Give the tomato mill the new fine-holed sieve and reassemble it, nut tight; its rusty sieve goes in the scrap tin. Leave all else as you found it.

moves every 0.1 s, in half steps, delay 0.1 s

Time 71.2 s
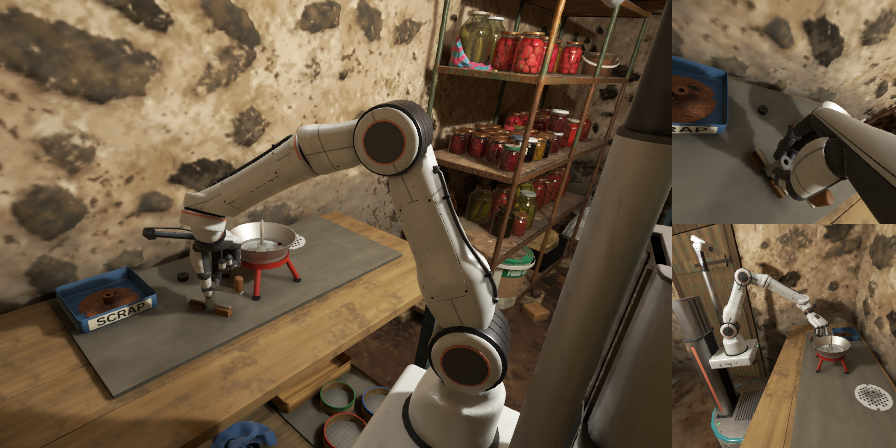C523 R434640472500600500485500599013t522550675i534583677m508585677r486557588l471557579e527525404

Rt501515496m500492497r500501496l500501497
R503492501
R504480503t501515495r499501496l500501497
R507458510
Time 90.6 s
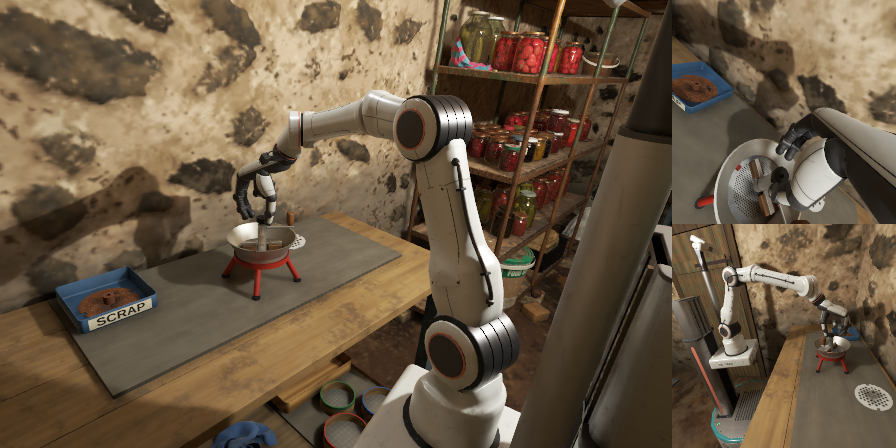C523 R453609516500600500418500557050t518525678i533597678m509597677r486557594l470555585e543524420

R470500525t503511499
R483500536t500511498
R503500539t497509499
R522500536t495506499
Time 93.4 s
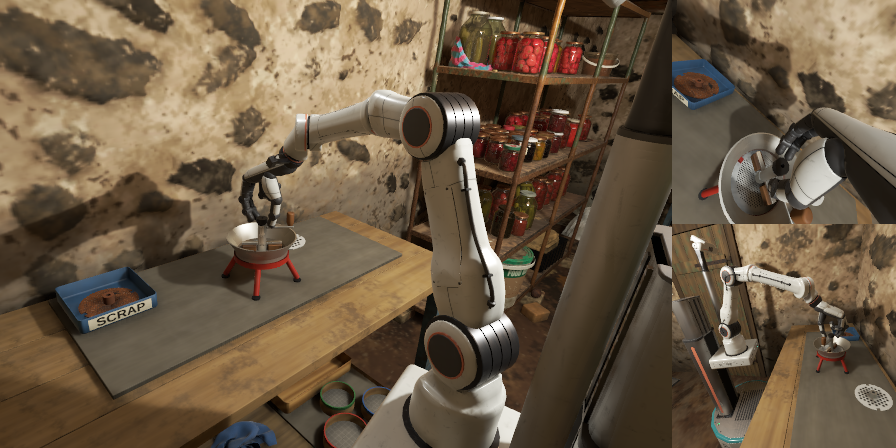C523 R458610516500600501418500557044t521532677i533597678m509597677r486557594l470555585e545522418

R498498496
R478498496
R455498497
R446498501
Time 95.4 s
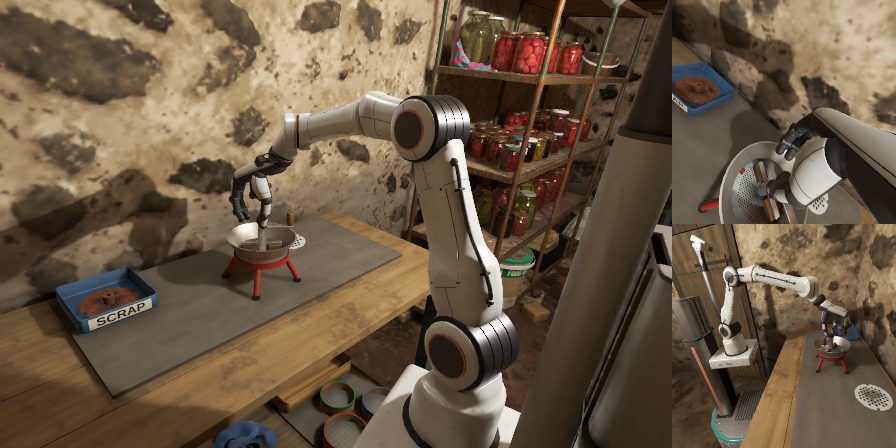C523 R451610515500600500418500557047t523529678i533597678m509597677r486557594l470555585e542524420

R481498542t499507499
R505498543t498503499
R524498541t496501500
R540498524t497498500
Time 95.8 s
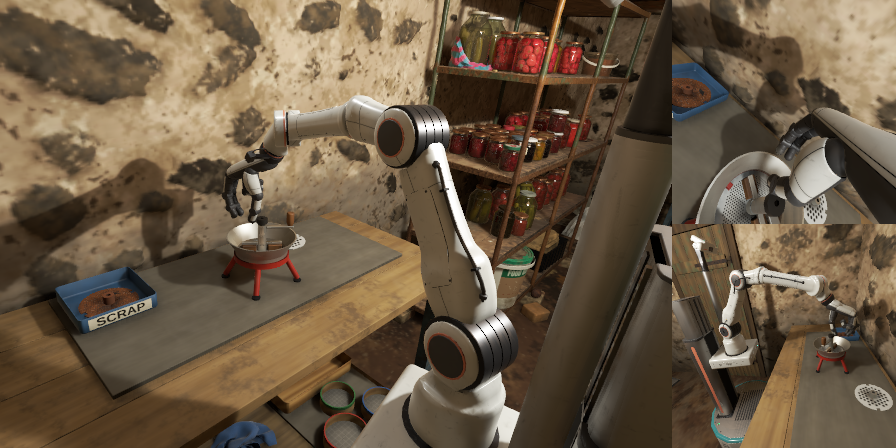C523 R447610524501600500418501557037t525539676i533597678m509597677r486557594l470555585e537529428

R549500508t496496501
R548500484t496494501
R540500465t498492501
R527500449t500492501
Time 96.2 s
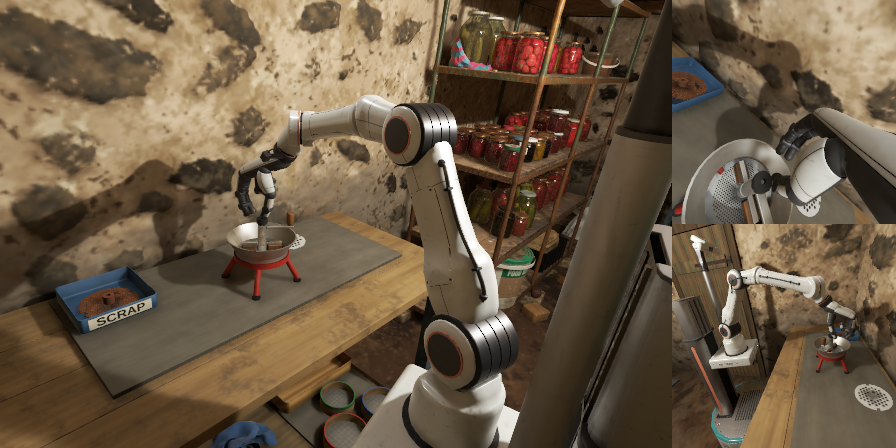C523 R455610526500600500418500557035t519541676i533597678m509597677r486557594l470555585e541527426

R515500442t503493501
R505500459t504496501
Rt502500500
R504500498t501503500
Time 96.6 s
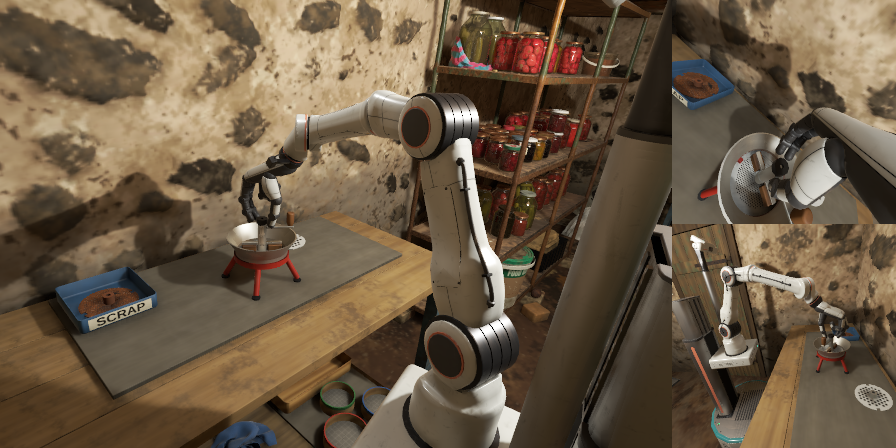C523 R458610516500600501418499557043t520532677i533597678m509597677r486557594l470555585e545522418

hold
Rt500504500i500497500m500498500
Rt500505500i500495500m500496500
Rt500505500i500495500
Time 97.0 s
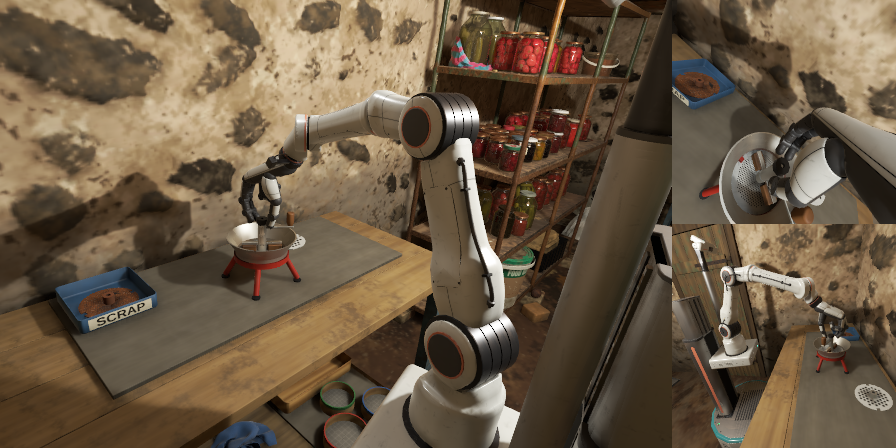C523 R458610516500600500418500557040t521536677i533596678m509597677r486557594l470555585e545522418

Rt500505500i500495500m500496500
Rt500505500i500495500m500496500
Rt500505500i500495500m500496500
Rt500499500i500495500m500496501
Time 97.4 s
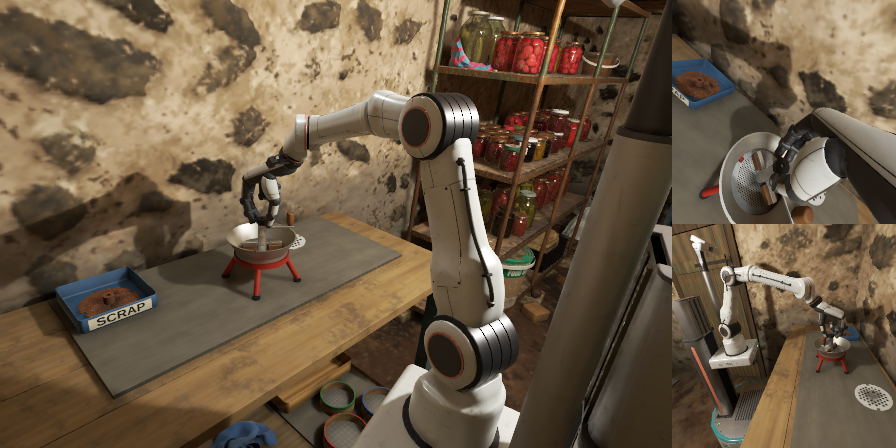C523 R458610516500600500418500557028t522541677i533589678m509592677r486557594l470555585e545522418

Ri500495500m500496501
Ri500500499m500495500
Rt500510498i499496498m500497498l500500499
Rt502523494i498490497m499492496r500500496l500501497
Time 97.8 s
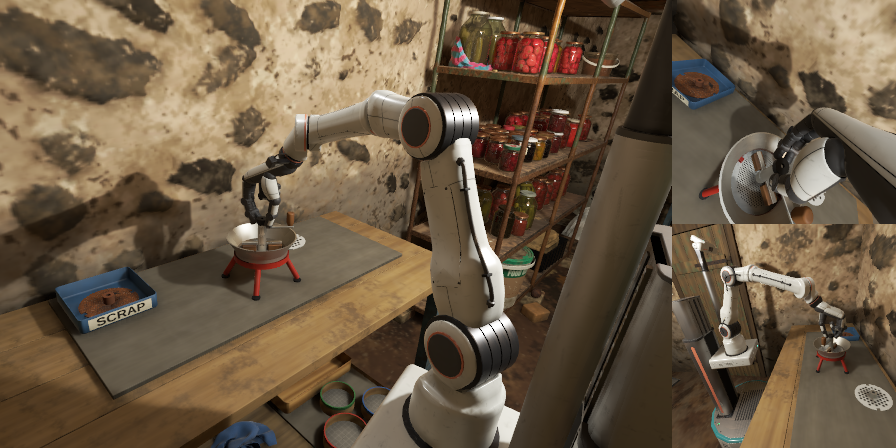C523 R458610516500600500418500557026t521540677i534586678m509587679r486557594l470555585e545522418

Rt503532489i498485495m499487493l501500496
R502498499500502500500t502525492i498488496m499489495r500500496l501501496
R500498500500516500500i498488496r500500496l501501496
R499498498500530500500r500500496
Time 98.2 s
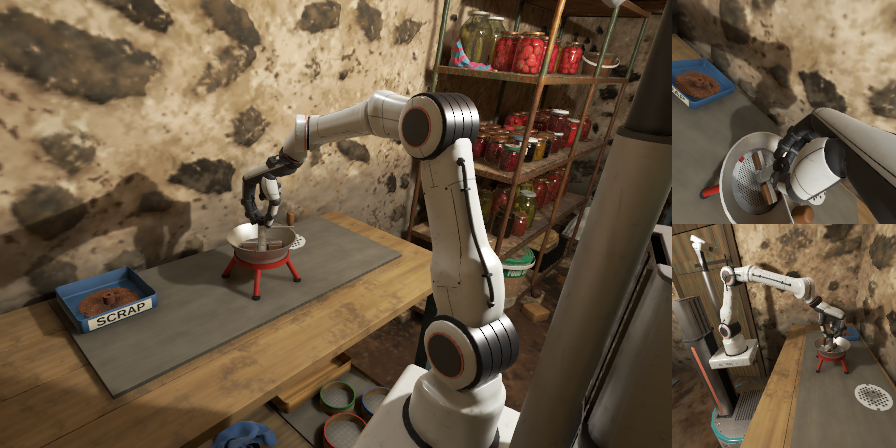C523 R458610516500600500419500558021t521544676i534585678m509587677r486557589l470556580e545522418

R499498498500540500500t503526492i498488496m500489496r500501496l501501497
R499498498502544499500t505531489i497485495m499486494r500501496l500501497
R499498498502548499500t507534488i497484494m499484493r500501496l500501497
R500498500502548499500r500501496l500501497
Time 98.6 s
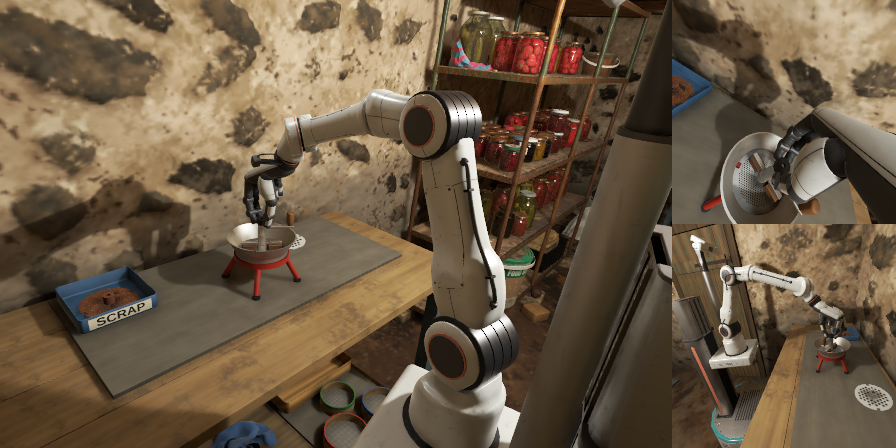C523 R458610516500600499436500577020t518544676i534584677m509587677r486558585l470558577e545521415

R500496500502546499500t510534488l500501497
R500496500502540499500r499502498
R502496499502528499500
Rt513535488r499502498
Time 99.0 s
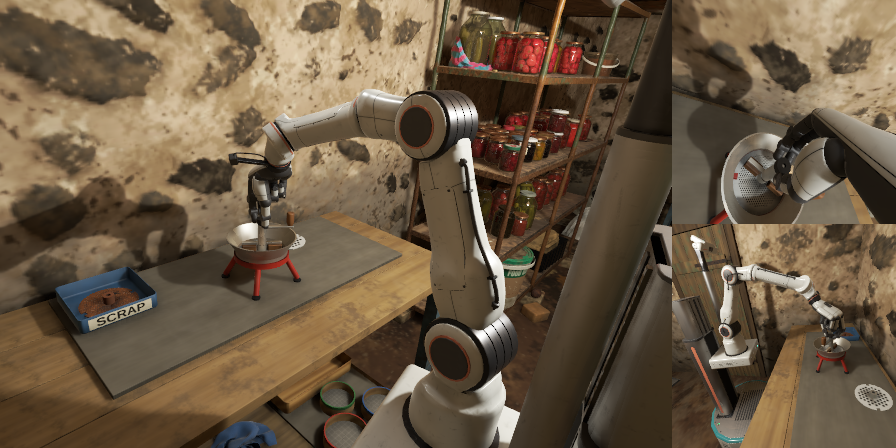C523 R458610516499600500465500594019t515544676i534583677m509587678r486559581l469559573e543521413

hold
hold
Rt514534488
hold
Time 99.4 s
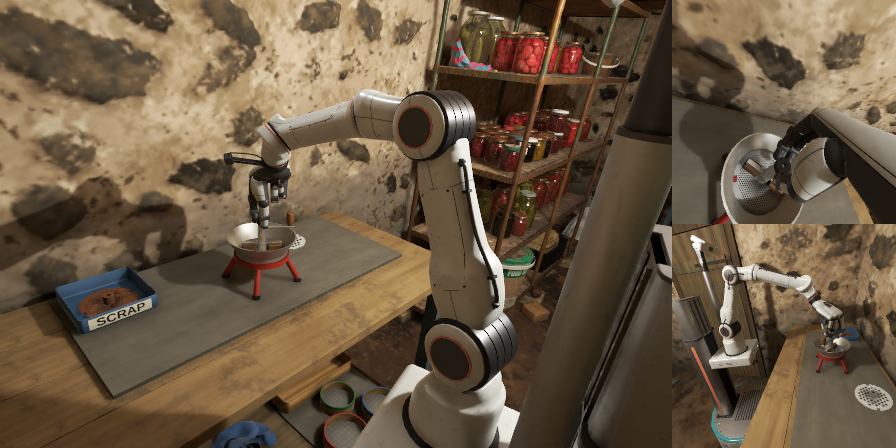C523 R458610516500600500469500595019t516545676i535583677m509587678r486560580l469559572e542521413

hold
Rt514535487i496485494
R500496500
hold
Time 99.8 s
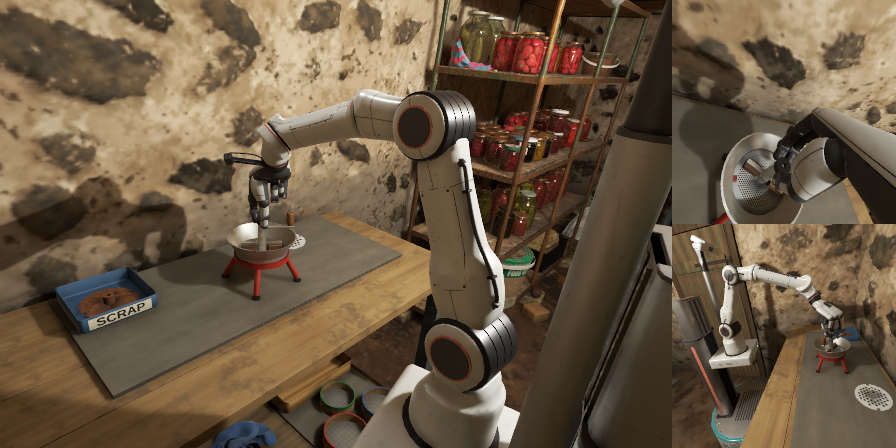C523 R458610516500600500469500595019t517544676i534583677m509587678r486560580l469559572e542521413

Rt515535487i496484494
R502496499500502500500
R502496499500508500500
R502496499500518500500
R502496499500522500500t517535487
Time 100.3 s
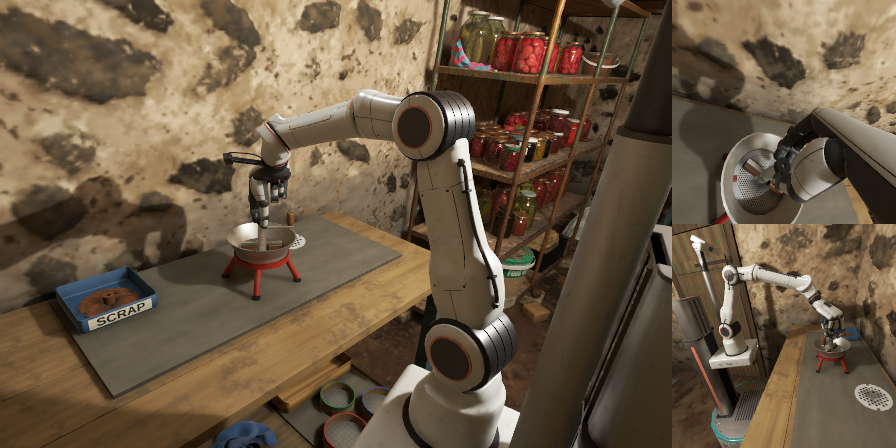C523 R458610516500600500471500596020t517544676i534583677m508587678r486560580l469559572e542522413

R502496499500522500500
R503496501500518500500
Rt520535487
hold
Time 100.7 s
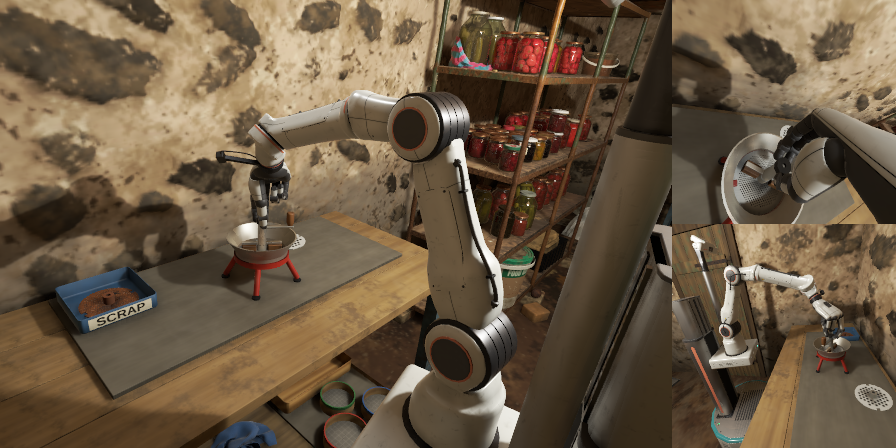C523 R458610516500600500484500599020t514544676i534583677m509588678r486560580l469559572e540522413

Rt522536486
Rt517533488i497485494m499484493
R502494499t510515497i498493498m500493498
Rt500499500i500501500m500500501
Rm500501500
Rt501499500i500502500m500501499
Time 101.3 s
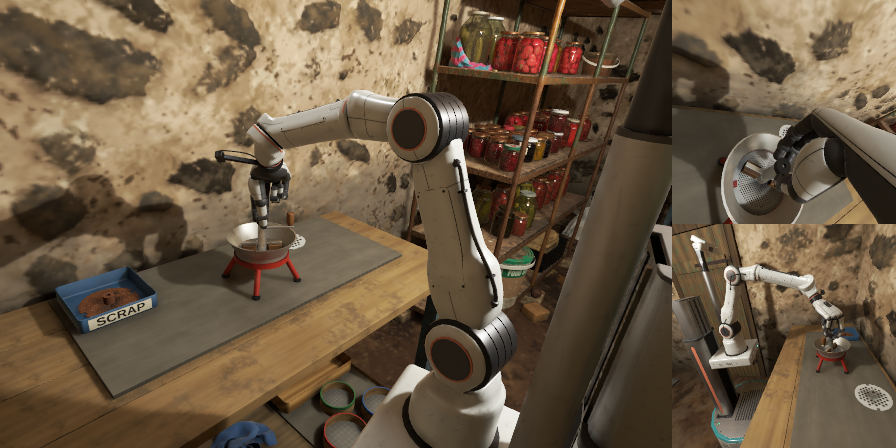C523 R458610516500600500485500599024t513542676i534585678m509589679r486560580l469559572e540522413

Rt501499500i500502500m500502499
R502496499t501497500i500503500m500504500
R502490499t505492500i499512500m500509500r500500504l501498505
R502480499t506487500i499516500m500513500r500498505l500498504
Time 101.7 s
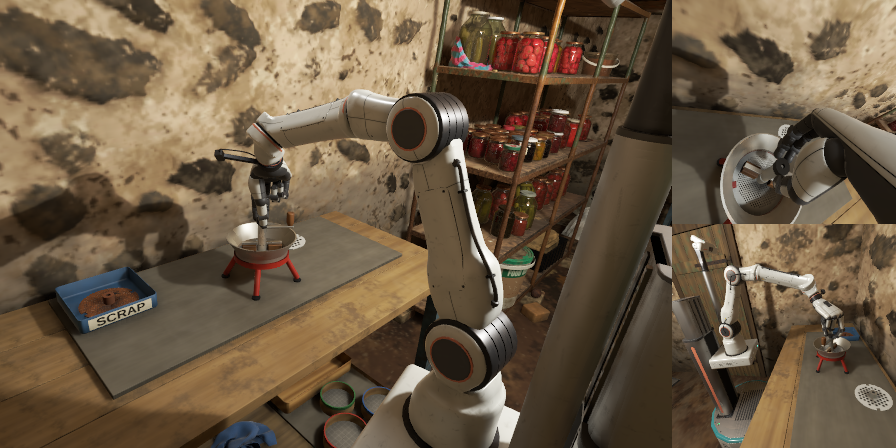C523 R458609516500600500485500599029t514540676i534588678m509592678r486560580l469559572e540522413

R504462495503500501500t505487500i500517500m500514500r500497510l501497508
R507444492504500503500i500510500m500509500r500499506
R514440484508500507500t501497500r500500505l501500504
R520446478516500512500t501499500r500500503l501500503
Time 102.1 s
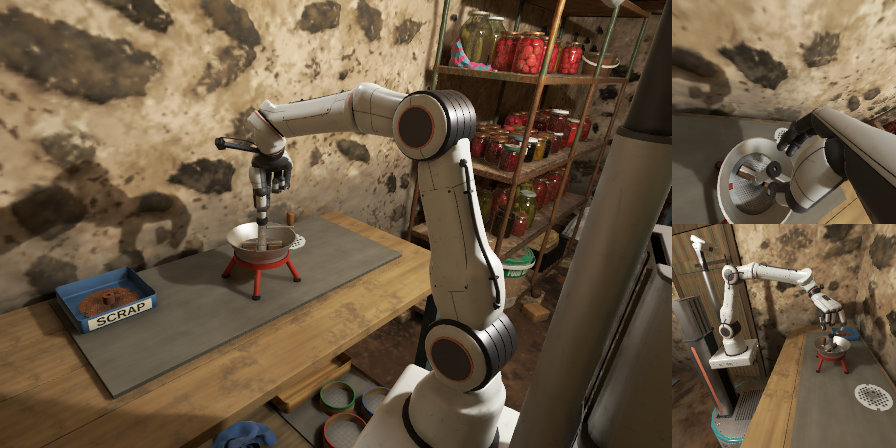C523 R459599515497600504486496599060t520526676i534607678m509608678r486558590l469556581e544520409

R527458470520500516500r500499504
R531466465522500520500l500500502
R534472462526500523500l500500502
R536474461526500523500
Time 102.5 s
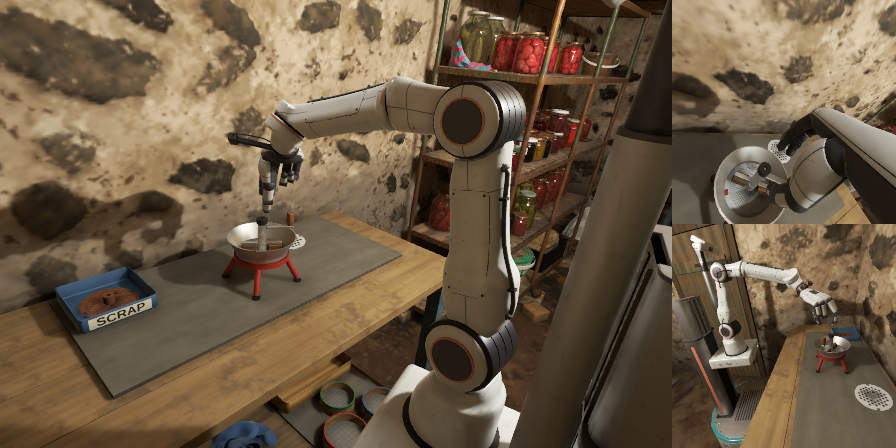C523 R465591508483596521488476596061t521525676i534607678m509608678r486557593l469556584e559515395

R535474459526500523500
R533476460526500523500
R529478464522500520500
R527482470519500519500
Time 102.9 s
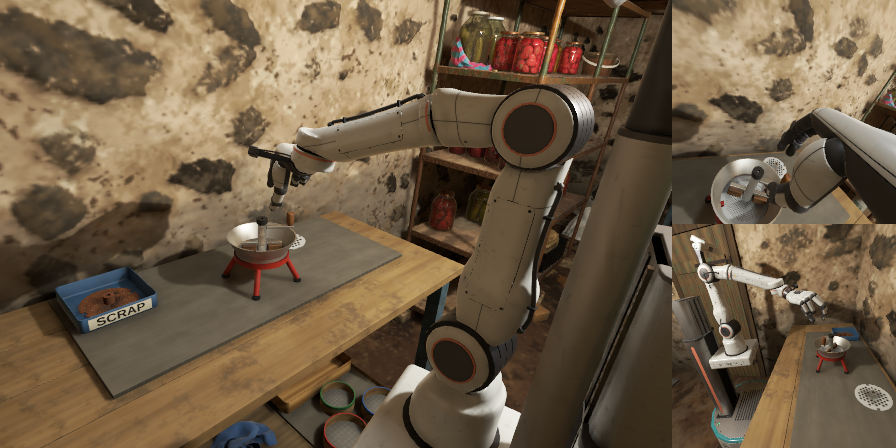C523 R470586501469587538492458590061t521525676i534607678m509608678r486557594l469555585e570515385

R524484476517502516500
R519488481513502511500
R511490487509500509500
R505494493506500506500
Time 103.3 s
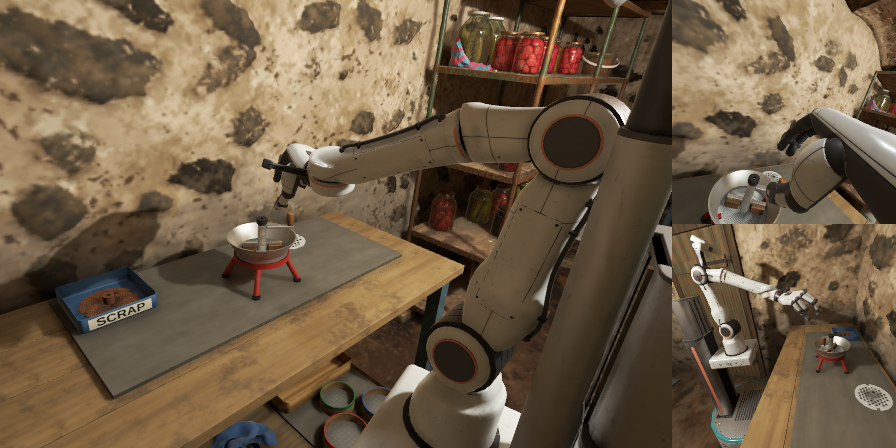C523 R474582496460578548498446584061t521525676i534607678m509608678r486557594l469555585e580516377

R503498496
hold
hold
hold
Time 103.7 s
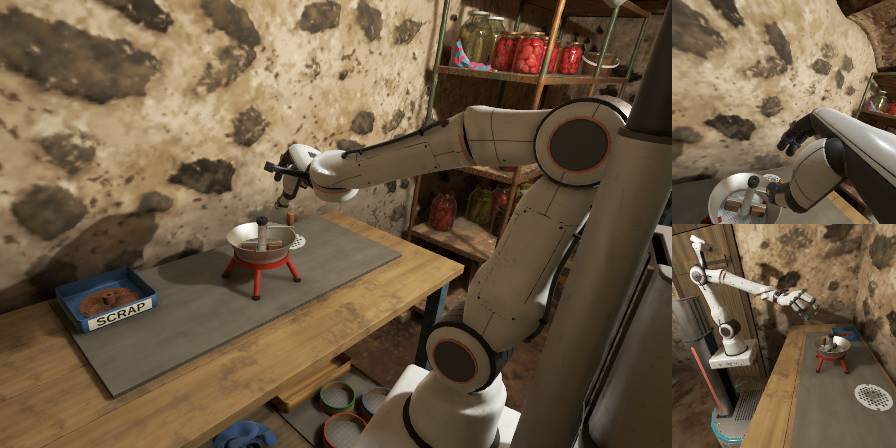C523 R475581496459577549498445584061t521525676i534607678m509608678r486557594l469555585e581516376

hold
hold
R501500502
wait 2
R500500500
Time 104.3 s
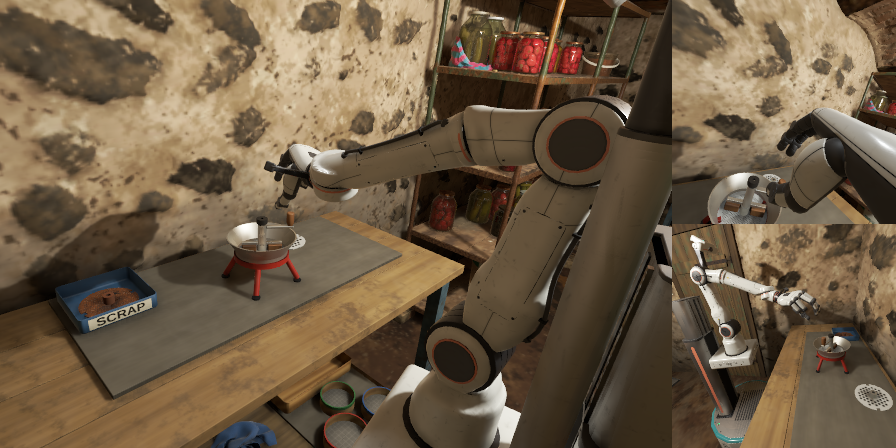C523 R475582496459577549498445584061t521525676i534607678m509608678r486557594l469555585e580516376

hold
hold
hold
hold
